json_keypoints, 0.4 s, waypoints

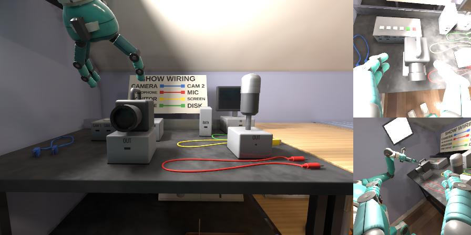R 252 -366 1069, 70 71 -7, 63 -67 -40, 126, tips 0 -75 146, 12 74 147, -12 74 147. L 579 -35 987, 60 -34 -72, -44 -90 6, 97, tips 0 56 147, 12 -58 148, -12 -58 148. Base. Camera 178 -32 938, 93 -35 -12, -35 -94 0
{"right": {"points": [167.2, -450.6, 1077.5, 205.9, -317.2, 1098.5, 297.6, -414.6, 1039.7], "thumb": [0.0, -74.9, 145.6], "index": [11.5, 73.6, 146.7], "middle": [-11.5, 73.6, 146.7]}, "left": {"points": [506.7, 6.2, 1073.2, 553.1, -87.3, 990.0, 604.7, 17.2, 983.3], "thumb": [0.0, 55.7, 147.1], "index": [11.5, -58.2, 148.1], "middle": [-11.5, -58.2, 148.1]}, "base": [0.0, 0.0, 0.000]}

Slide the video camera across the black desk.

{"right": {"points": [167.2, -450.7, 1077.3, 205.9, -317.3, 1098.3, 297.7, -414.6, 1039.6]}, "left": {"points": [528.9, -31.2, 1043.5, 569.1, -105.7, 942.9, 609.8, -6.2, 943.0], "thumb": [0.0, 54.8, 145.8], "index": [11.5, -55.6, 146.9], "middle": [-11.5, -55.6, 146.9]}}
